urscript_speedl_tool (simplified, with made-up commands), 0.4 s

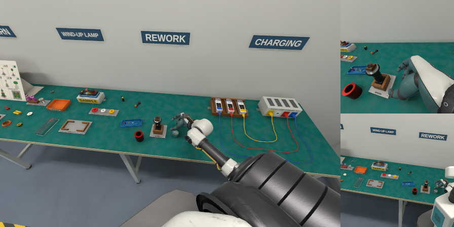R 13 649 511, -72 68 8, 11 -1 99, 35, tips 15 12 125, 15 81 125, 6 43 74, -10 40 66, -21 39 59. Base. Head -34 47. Camera 758, 0 74 67, 100 0 0

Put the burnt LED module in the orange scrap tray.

speedl(in_tool([0.171, 0.028, 0.003, -0.04, 0.00, 0.00]), a=5)
rq_move(161)
set_thumb([0.000, 0.000, 0.000])
set_index([0.000, 0.000, 0.000])
set_middle([0.000, 0.000, 0.000])
set_ring([0.000, 0.000, 0.000])
set_little([0.000, 0.000, 0.000])
set_base([0.000, 0.000, 0.000])
set_head([0.00, 0.00])
